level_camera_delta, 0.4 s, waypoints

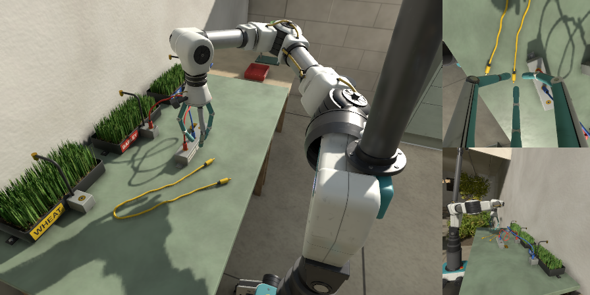R -64 541 678, 0 100 0, -30 0 95, 31, tips 0 -22 200, 19 11 200, -19 11 200. Base. Camera 666, 1 65 76, 100 -2 0

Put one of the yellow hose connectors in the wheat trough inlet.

R525590522500449500499t500500500i501500500m500499500 B500500500
